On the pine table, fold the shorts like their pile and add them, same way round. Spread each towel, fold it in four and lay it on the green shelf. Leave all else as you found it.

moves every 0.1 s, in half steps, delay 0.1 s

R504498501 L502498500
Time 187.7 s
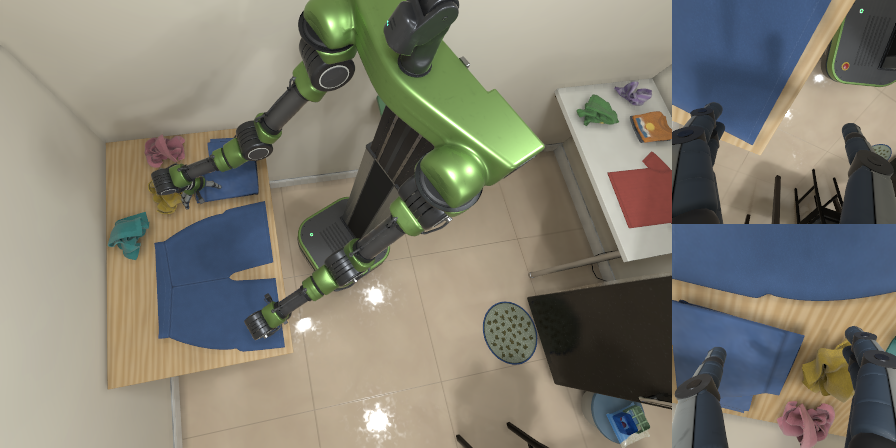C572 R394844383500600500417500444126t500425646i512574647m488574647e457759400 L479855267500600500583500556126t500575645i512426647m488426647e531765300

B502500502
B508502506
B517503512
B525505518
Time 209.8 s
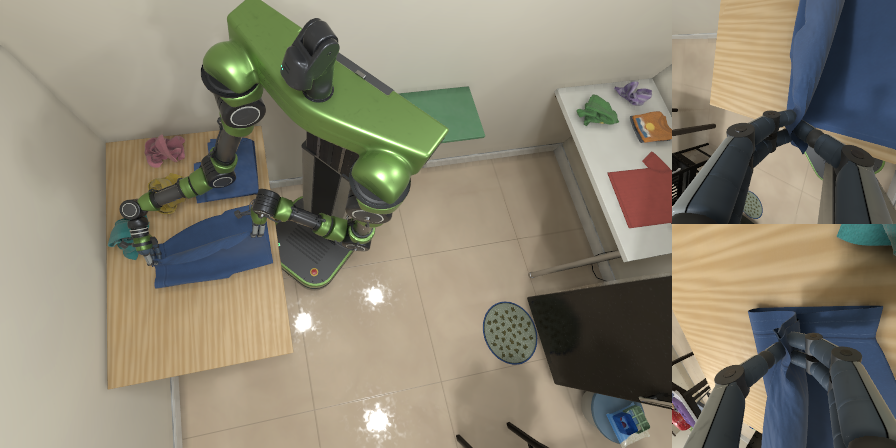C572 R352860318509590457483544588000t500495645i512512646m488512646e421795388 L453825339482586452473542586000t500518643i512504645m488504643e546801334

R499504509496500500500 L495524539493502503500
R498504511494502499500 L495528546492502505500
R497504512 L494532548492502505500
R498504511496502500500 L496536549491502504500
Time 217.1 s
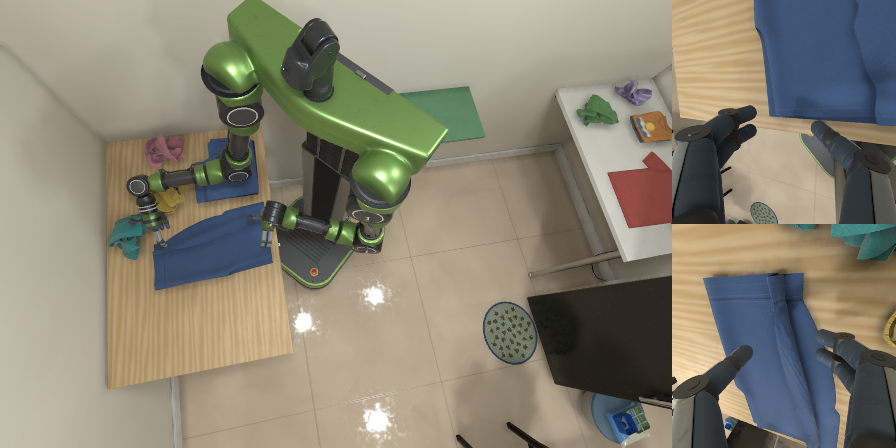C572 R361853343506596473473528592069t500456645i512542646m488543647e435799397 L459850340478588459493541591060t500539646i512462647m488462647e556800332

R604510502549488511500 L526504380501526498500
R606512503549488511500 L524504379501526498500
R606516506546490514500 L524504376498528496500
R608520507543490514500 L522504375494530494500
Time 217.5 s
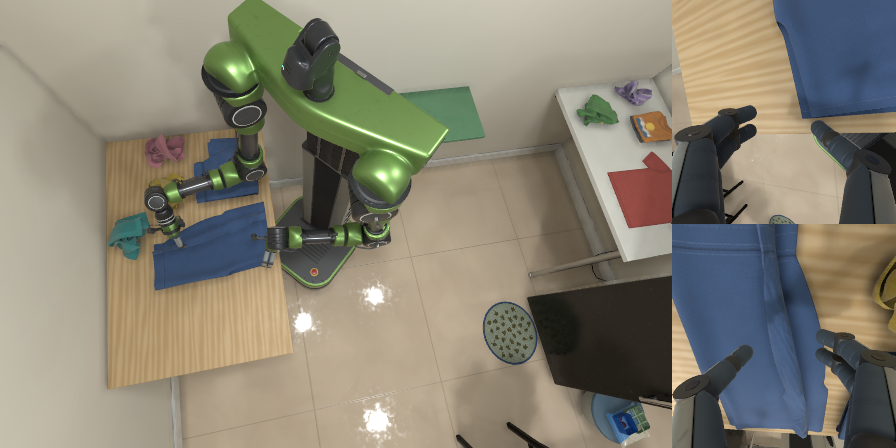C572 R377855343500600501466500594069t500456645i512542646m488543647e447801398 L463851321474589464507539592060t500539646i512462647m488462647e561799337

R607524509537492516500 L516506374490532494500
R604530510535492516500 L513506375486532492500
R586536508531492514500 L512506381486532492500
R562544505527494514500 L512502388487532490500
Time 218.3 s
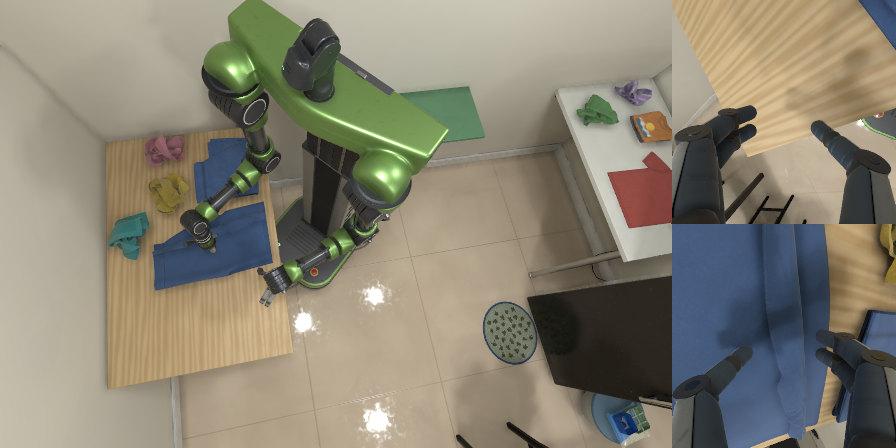C572 R400869346486594532463465586069t500456645i512542646m488543647e458801407 L467853285469588464541546579060t500539646i512462647m488462647e549800340

L505498491
hold
hold
hold
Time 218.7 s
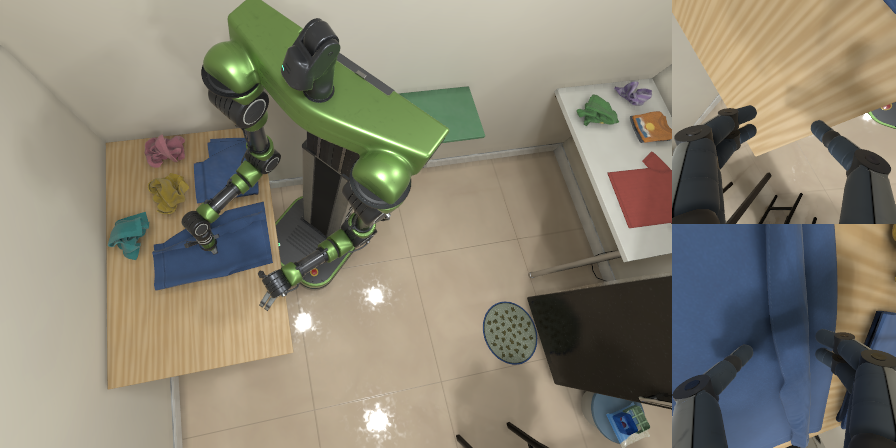C572 R400871346486594532463465586069t500456645i512542646m488543647e458801407 L468853283470588464545547576060t500539646i512462647m488462647e547801339

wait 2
R499500502 L497498501
R499500502
hold
L499500502
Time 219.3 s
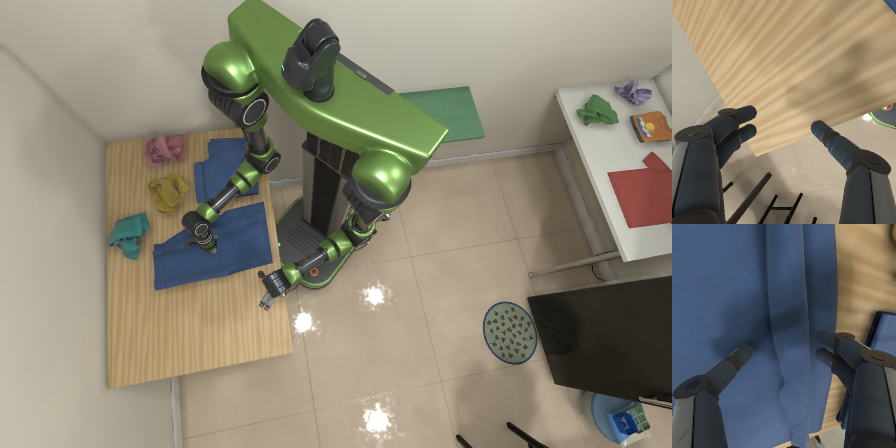C572 R400871346486594531463466586069t500456645i512542646m488543647e458801407 L467853282470588464544547576060t500539646i512462647m488462647e547801339

hold
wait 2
R497498512
R490498524
R485500536
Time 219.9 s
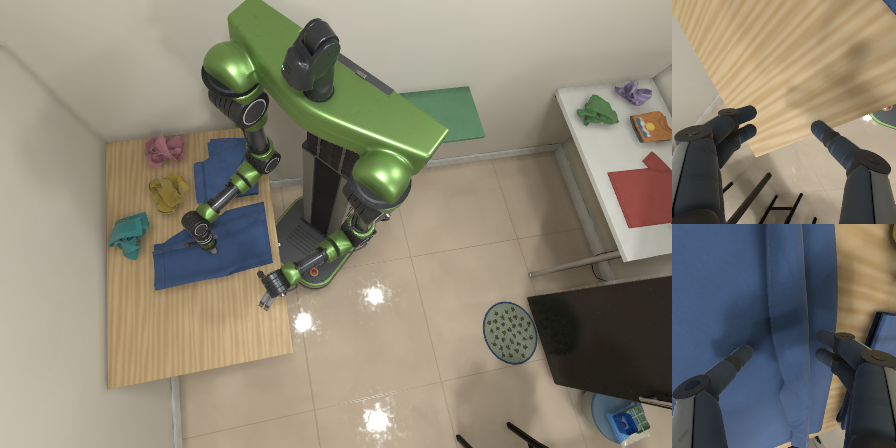C572 R399871346486594531463466586069t500456645i512542646m488543647e458801407 L467853282470588464544547576060t500539646i512462647m488462647e547801339

R483500543
R481500547
R480498549
R479498550
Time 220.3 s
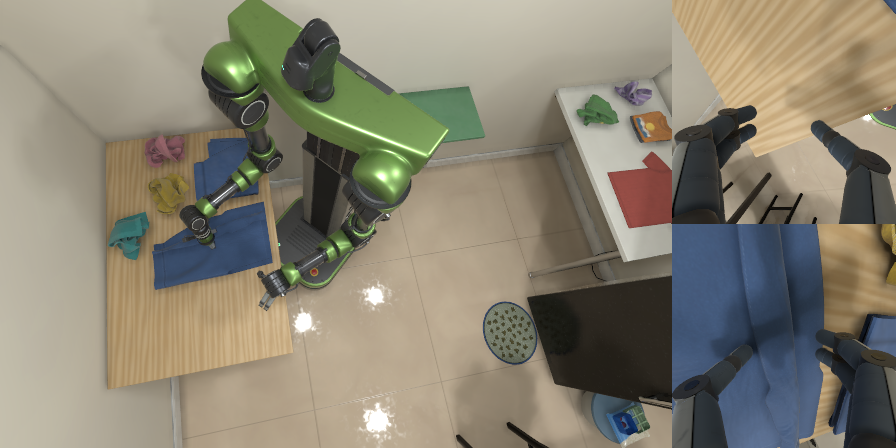C572 R397871352486594531463466586070t500456645i512542646m488543647e460800408 L467853282470588464544547576060t500539646i512462647m488462647e547801339

R479498553
R479498553
R479498553
R480496551
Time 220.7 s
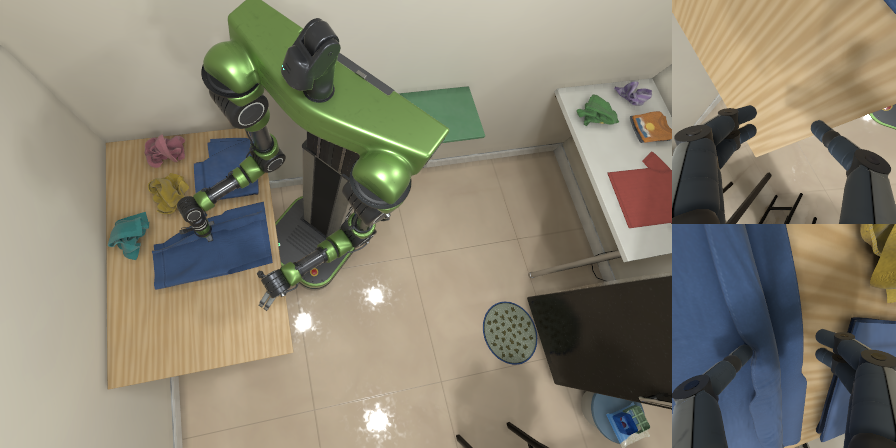C572 R394871359486594531463466586070t500456645i512542646m488543647e463800409 L467853282470588464544547576060t500539646i512462647m488462647e547801339

R480496551
R480496549
R481496547
R483496543
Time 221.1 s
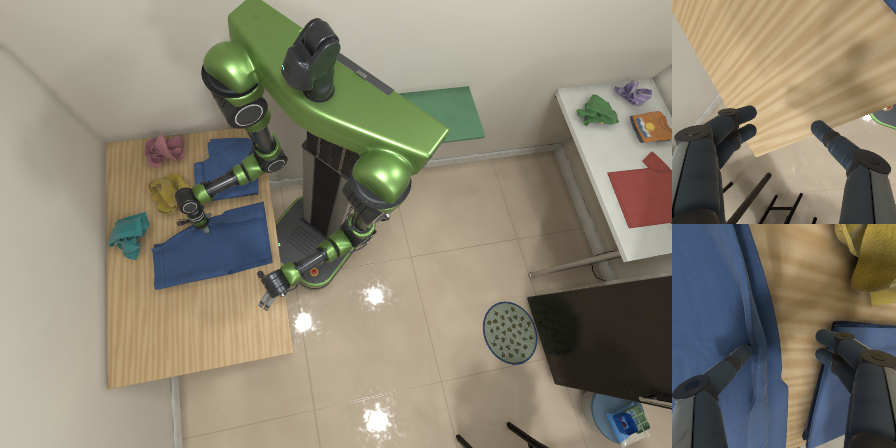C572 R390871368486594531463466586070t500456645i512542646m488543647e465800408 L467853282470588464544547576060t500539646i512462647m488462647e546801338

R485496540
R490496529
hold
hold
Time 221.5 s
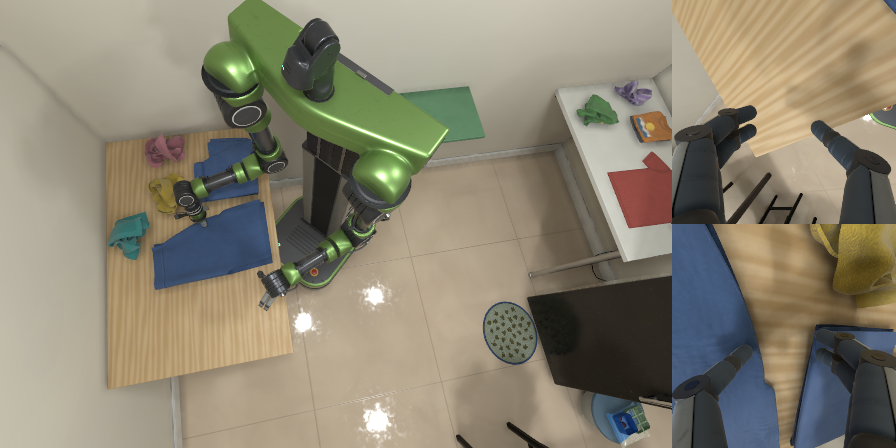C572 R387870374486594531463466586070t500456645i512542646m488543647e466800407 L467853282470588464544547576060t500539646i512462647m488462647e546801338

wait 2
R502500501
hold
R494486499
R477460491
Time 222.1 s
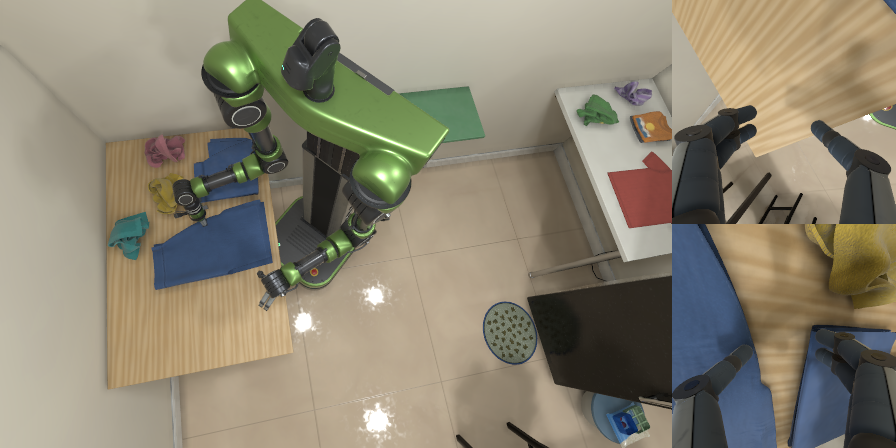C572 R387870375486594531463466586070t500456645i512542646m488543647e466800407 L467853282470588464544547576060t500539646i512462647m488462647e546801338

R460444481500502500500
R446448465498506499500
R438462444498512499500
R433474422497516498500
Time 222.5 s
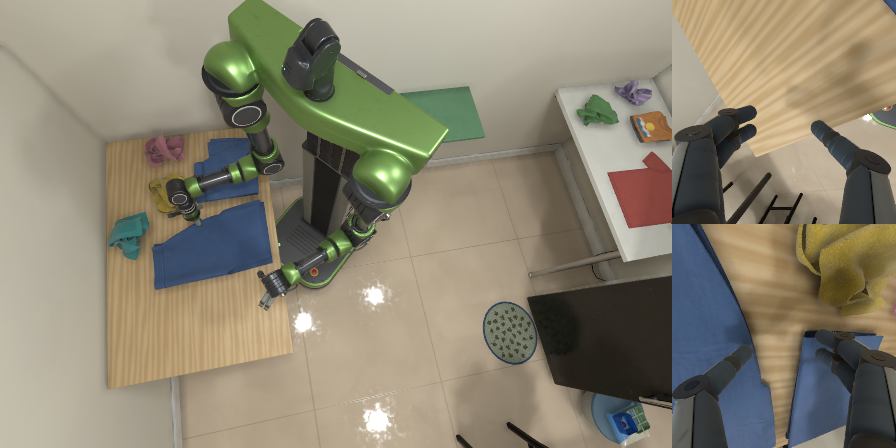C572 R382864372486594531463466587070t500456645i512542646m488543647e462800405 L467853283470588464544547576060t500539646i512462647m488462647e546801338

R431480402497520498500
R429484386497520498500
R426488383497520498500
R422494389497518498500
